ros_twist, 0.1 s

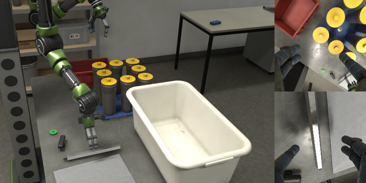R 200 -478 81, 1 -24 -97, 2 -97 24, 87, tips 0 -53 145, 12 51 147, -12 51 146. L 381 41 432, -2 3 -100, 56 -83 -4, 79, tips 0 49 145, 12 -48 146, -12 -48 147. Base. Camera -24 -1627 1038, 32 80 -50, 94 -35 4

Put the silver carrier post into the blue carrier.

right_twist: {linear: {x: 0.000, y: 0.000, z: 0.000}, angular: {x: 0.00, y: 0.00, z: 0.00}}
right_gripper: {position: 0.087}
right_thumb: {thumb_x: 0.000, thumb_y: 0.000, thumb_z: 0.000}
right_index: {index_x: 0.000, index_y: 0.000, index_z: 0.000}
right_middle: {middle_x: 0.000, middle_y: 0.000, middle_z: 0.000}
left_twist: {linear: {x: 0.000, y: 0.000, z: 0.000}, angular: {x: 0.00, y: 0.00, z: 0.00}}
left_gripper: {position: 0.080}
left_thumb: {thumb_x: 0.000, thumb_y: 0.000, thumb_z: 0.000}
left_index: {index_x: 0.000, index_y: 0.000, index_z: 0.000}
left_middle: {middle_x: 0.000, middle_y: 0.000, middle_z: 0.000}
cmd_vel: {linear: {x: 0.000, y: 0.000}, angular: {z: 0.00}}
